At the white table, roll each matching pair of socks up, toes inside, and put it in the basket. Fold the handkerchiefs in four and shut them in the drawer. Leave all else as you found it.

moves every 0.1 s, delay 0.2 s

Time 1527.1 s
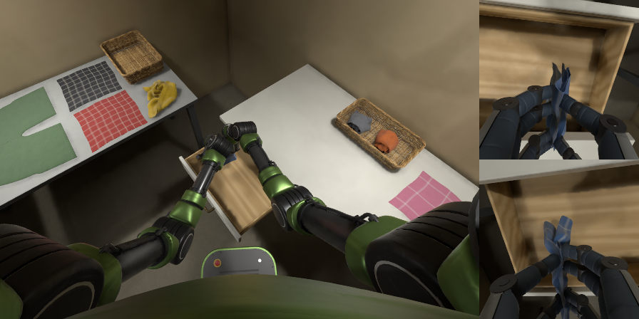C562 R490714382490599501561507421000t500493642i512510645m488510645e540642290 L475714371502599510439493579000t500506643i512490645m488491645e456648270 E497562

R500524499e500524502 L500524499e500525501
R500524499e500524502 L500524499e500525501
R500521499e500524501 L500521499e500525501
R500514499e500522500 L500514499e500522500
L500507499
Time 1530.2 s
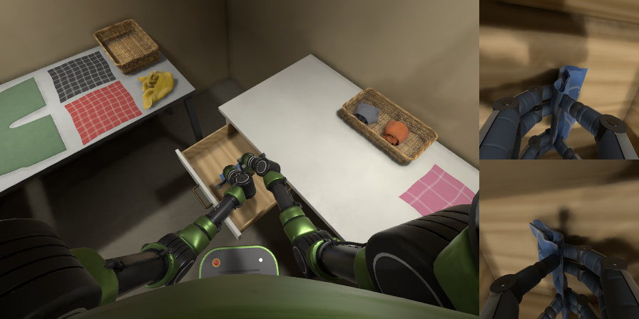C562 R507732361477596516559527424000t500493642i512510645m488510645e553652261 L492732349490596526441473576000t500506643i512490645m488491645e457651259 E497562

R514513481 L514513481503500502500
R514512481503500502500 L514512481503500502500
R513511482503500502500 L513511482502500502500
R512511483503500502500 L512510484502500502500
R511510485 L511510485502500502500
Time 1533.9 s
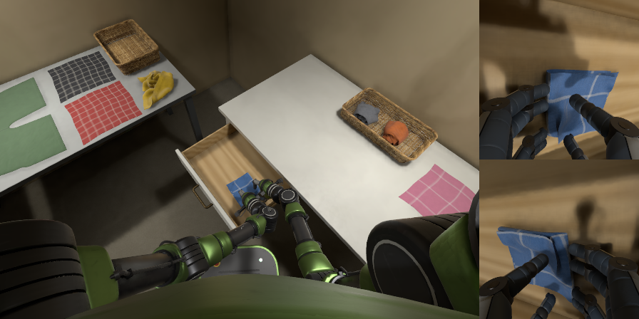C562 R524742338472593523557535426025t500478645i512521646m488520646e558652239 L509742326485593533443465574025t500522645i512480647m488479647e466650257 E497562

R498473501494500496500 L498473501495500495500
R497469502494500495500 L497469503494500495500
R496466505493501495500 L496466505494500495500
R495464506493500494500 L494465506493500495500
R494463507493500494500 L494464507493500495500
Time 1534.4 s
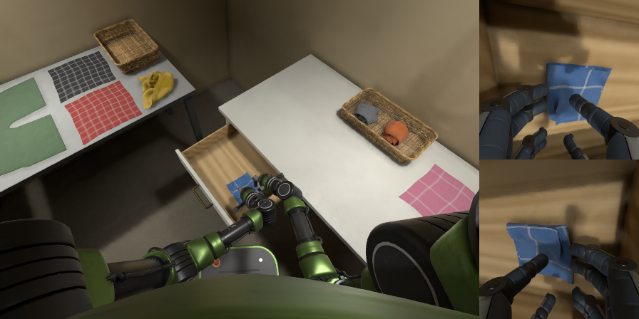C562 R525731338478597515559525423025t500478645i512521646m488520646e559651237 L509731326491597524441475577025t500522645i512479647m488479647e458651253 E497562

R494466506493500495500t500496500i500504500m500505500 L494466506493500495500t500504500i500496500m500496500
R495471506494500496500 L495471505495500496500
R497479504496500497500i500504500 L496479503496500497500m500496500
R498487502498500498500 L497487502498500498500t500502500
R499493500499500499500
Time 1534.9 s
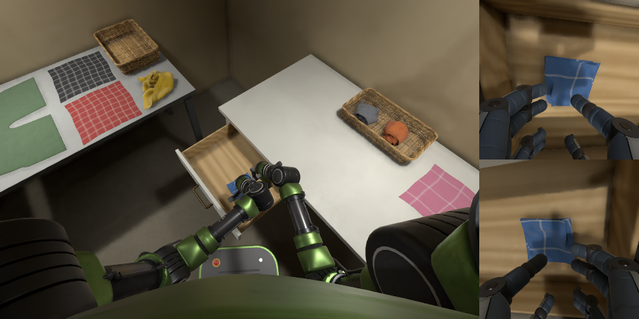C562 R523716341486599504561512421030t500475645i512523646m488523646e559652241 L507716329499599514440488579030t500524645i512477647m488477647e454652251 E497562

hold
L500499499
hold
hold
hold
hold
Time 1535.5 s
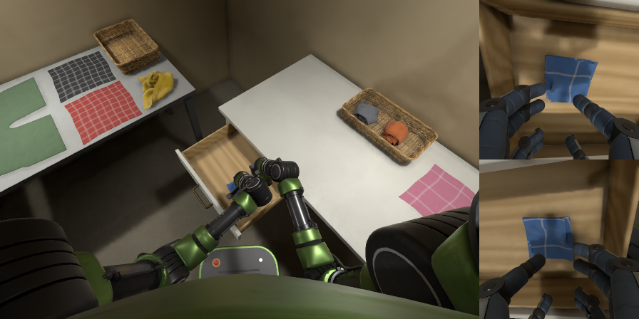C562 R522713342488599502561509421034t500474645i512525646m488525646e558652242 L507713330501599512439491579034t500526645i512475647m488475647e453652251 E497562

R499499500
hold
hold
R499500499
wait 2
R500499499
R500494499e500495501 L500494500e501495501
R500486499e500487501 L500486500e501487501
R500477499e500479501 L500477499e500479500
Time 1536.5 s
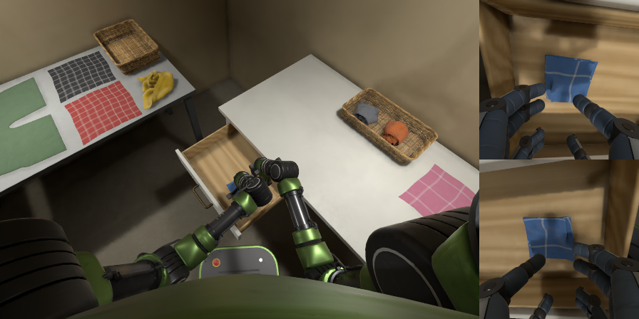C562 R522713342488599502561509421034t500474645i512525646m488525646e558652243 L507713330501599512439491579034t500526645i512475647m488475647e453652251 E497562

R499471499e500475500 L499471499e500475500
R499469499e500474500 L499469499e500474500
R499471499e500474501 L500471499e500474500
R500475499e500475501 L500475499e501474501
R500480499e500475501 L500480499e501475501
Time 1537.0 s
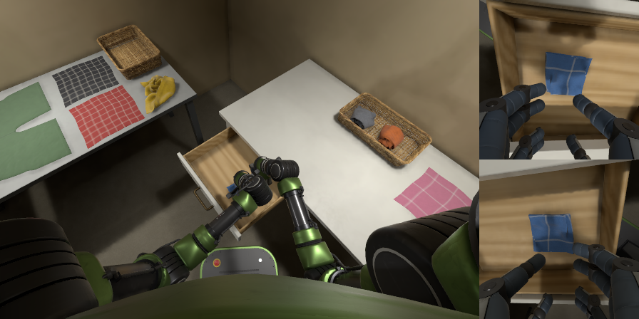C562 R522711342488599502561509421034t500474645i512525646m488525646e558653243 L507711330501599512439491579034t500526645i512475647m488475647e453653251 E497562

R500488499e500483501 Le501482501
hold
hold
hold
L499498499500499500500
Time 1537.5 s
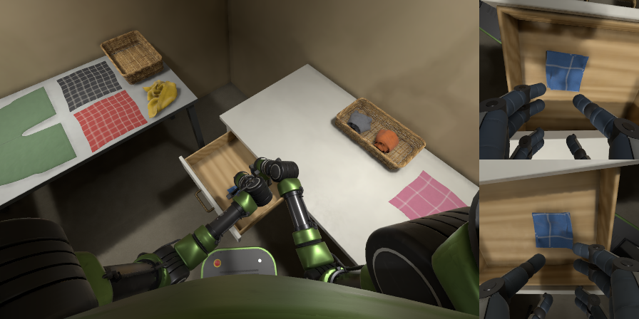C562 R522713342488599502561509421034t500474645i512525646m488525646e558652243 L507713330501599512439491579034t500526645i512475647m488475647e453652251 E497562

R500499499500498499500 L498498500500498499500
R502499500501495498500 L495498501500495498500
R503498501502491497500 L492499503500491497500
R505498501502486497500 L489498505501486496500
R507497501503482496500 L487498507501483495500
R508497502503480495500 L485497508501481494500
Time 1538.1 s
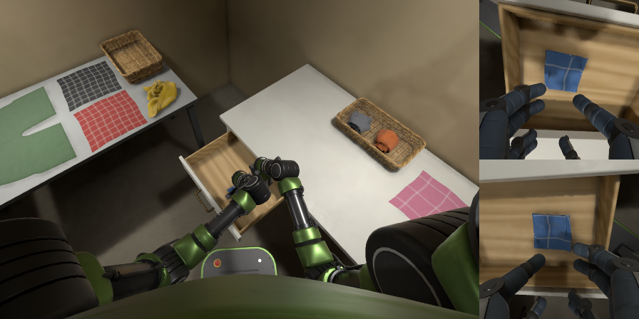C562 R523713342490599503567509426034t500474645i512525646m488525646e558652243 L505713331503599512433493574034t500526645i512475647m488475647e453652251 E497562

R508497502504479494500 L483497509501479494500
R508497502503479494500 L483497509501479493500
R508497501503478494500t500497500i500502500m500502500 L483497508501479493500t500502500i500497500m500498500
R508497502503478494500 L483497508501479494500
R508498502504479494500i500502500m500502500 L484498508501479494500t500502500m500498500
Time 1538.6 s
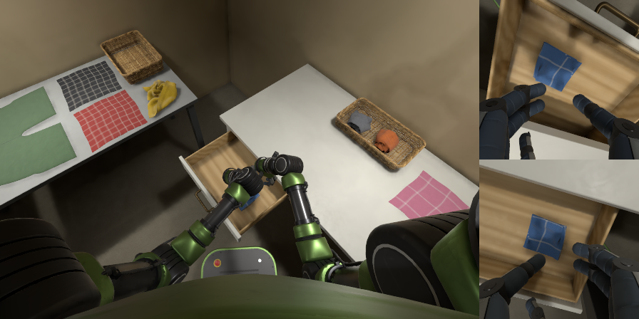C562 R527712343497600506587505451034t500474645i512525646m488525646e557652246 L498712335508598515413499550034t500526645i512475647m488475647e453652252 E497562

R508498502504479494500 L485497508501479494500
R507498502503479494500 L485498507501479494500
R506497502503479494500 L485497508501479494500
R506497502503479494500 L486497508501479493500
R506497502503479494500 L486497508501479493500
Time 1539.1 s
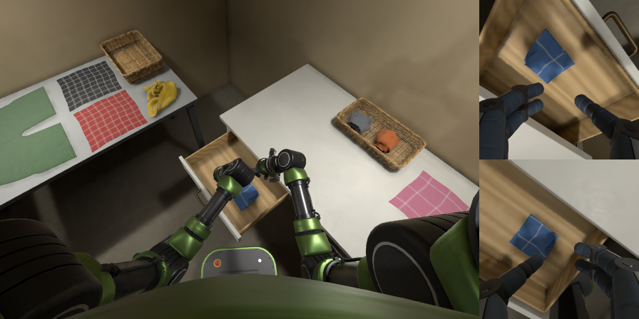C562 R530711345504599511599498483039t500471645i512527647m488527647e557652249 L491711339512597520402508519039t500528645i512472647m488473647e452652253 E497562

R507497502503478494500t500498500i500503500m500503500 L486497508501479493500t500503500i500498500m500497500
R506497502503478494500 L487497507501479494500
R506497502504479495500 L487497507501479494500t500502500i500498500
R504498503504479495500 L489498507501479494500
R503498503503479494500 L490498507501479494500
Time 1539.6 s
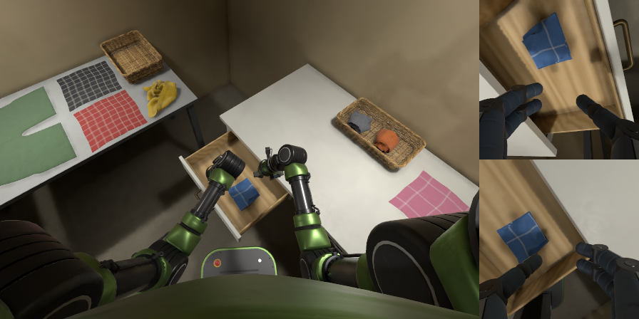C562 R533710346508598519598489516042t500470645i512529647m488529647e556652252 L485710343515595526403519487043t500531646i512471647m488471647e452652255 E497562

R500498504503479494500 L492498506501479494500
R498497504503479494500 L494498505501479493500
R497497504503479494500 L495497505501479493500
R496497504503478494500 L496497505501479493500
R496497505504478494500 L497497505501479494500
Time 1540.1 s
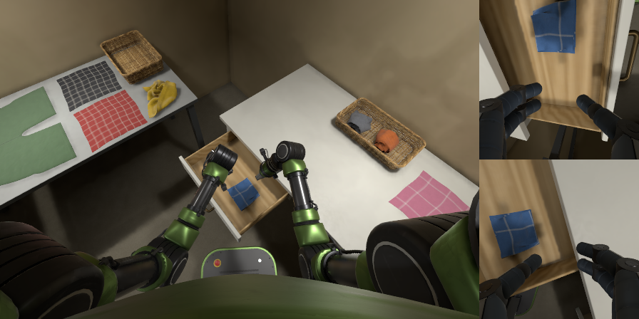C562 R534709348509596527586479546043t500469645i512530647m488530647e556652255 L481709346515593532415529456044t500531645i512470647m488470647e452651257 E497562

R497498505504479494500 L497498505501479494500
R497498505504479494500 L497498505501480493500
R497498504503479494500 L497498504501480493500
R496497505503479494500 L496497504501479493500
R497497505503479494500 L497497504501479494500
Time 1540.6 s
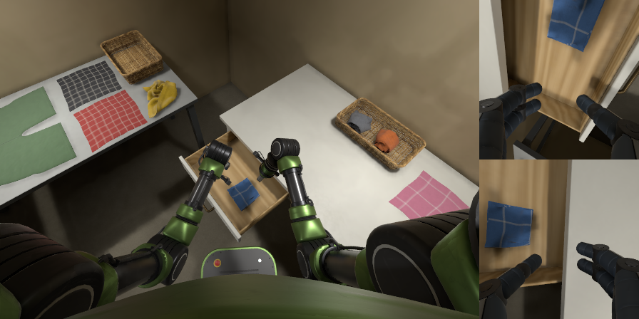C562 R533708351507593535564469570043t500469645i512530647m488530647e555652258 L480708349513591538437537432044t500531645i512470647m488470647e452651259 E497562

R497497505503479494500 L497497505501479493500
R497498504503479494500 L497498505501479493500
R496497505504478494500 L497498505501479493500
R497497505504478495500 L497497505501479494500
R497497505504479495500 L497497505501480494500
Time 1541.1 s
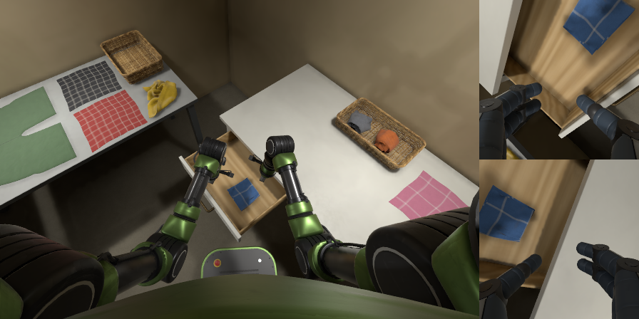C562 R531707353503591541534460585043t500469645i512530647m488530647e554652261 L478707352508590543466543416044t500531645i512470647m488470647e452651260 E497562

R497498504503480495500 L497497505501481494500
R497498504503483495500 L497498504501483494500
R498498503502486496500 L497498503501486495500
R499499501501491497500 L498499502501491497500
R500499500
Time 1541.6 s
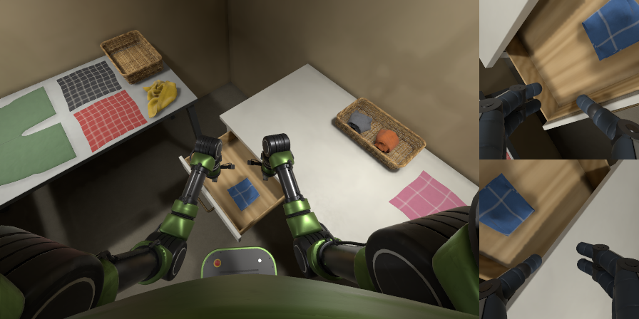C562 R530706356496589546503454589043t500469645i512530647m488530647e554652262 L477706354503589546496546411044t500531645i512470647m488470647e451651261 E497562

L500499500500498500500
hold
R500499499501500500500
hold
hold
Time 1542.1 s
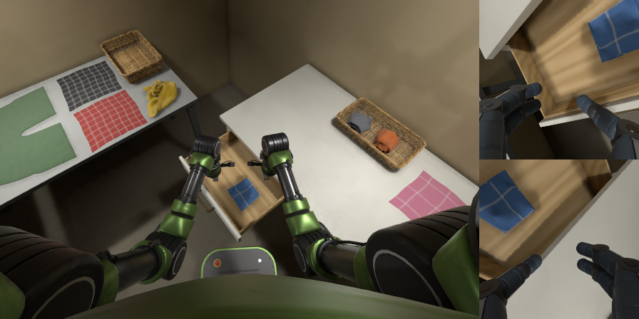C562 R529706357495589546497454589043t500469645i512530647m488530647e553652263 L477706355501588547503547412044t500531646i512470647m488470647e451651261 E497562

hold
B502497495
B506491487
B510484477
R503501501 L503500501500500500500 B514478467
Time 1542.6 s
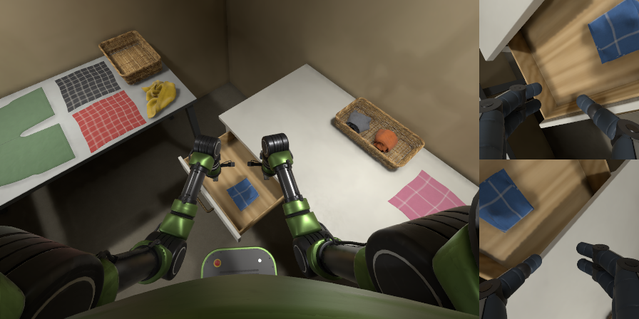C562 R530706357495588547497453588043t500469645i512530647m488530647e554652263 L477706355502588547503547412044t500531645i512470647m488470647e452651261 E497562

B518472458
B521466450
B524461443
B526457437
B528454432
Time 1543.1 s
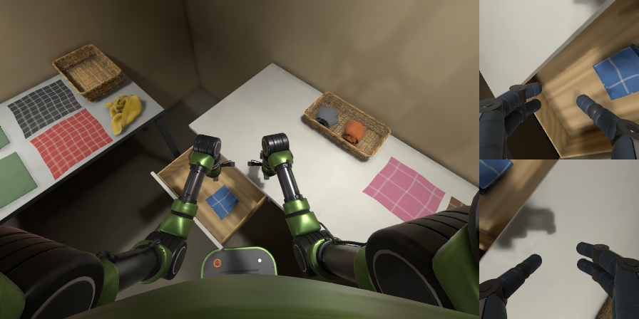C562 R530706357495588547497453588043t500469645i512530647m488530647e552652262 L477706355502588547503547412044t500531645i512470647m488470647e449651259 E497562

B529451427
B531448423
L502499498 B531446421
B532445420
B532445420
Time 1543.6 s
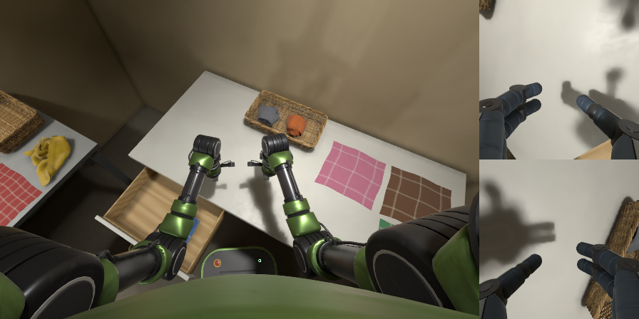C562 R530706356495588547497453588043t500469645i512530647m488530647e551652261 L477706355502588547503547412044t500531645i512470647m488470647e448651257 E497562

B531446421
B530448423
B529451427
B527454432
B525458438
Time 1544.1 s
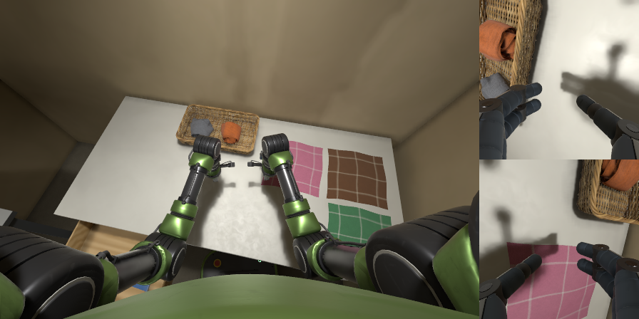C562 R529706356495588547497453588043t500469645i512530647m488530647e550652261 L477706354502588547503547412044t500531645i512470647m488470647e447651257 E497562

B523463445
B520468453
B517474461
B513480469
B509486478
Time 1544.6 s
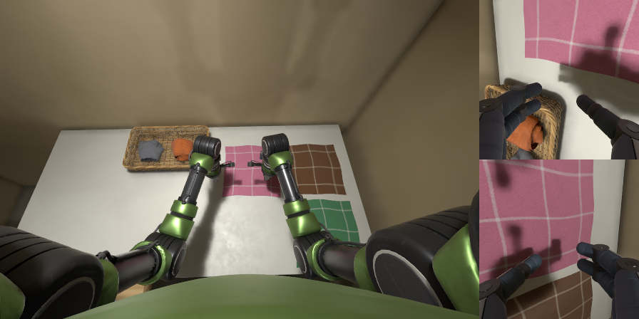C562 R529706356495588547497453588043t500469645i512530647m488530647e551652261 L476706354502588547503547412044t500531645i512470647m488470647e448651258 E497562

B505492488
hold
hold
hold
hold
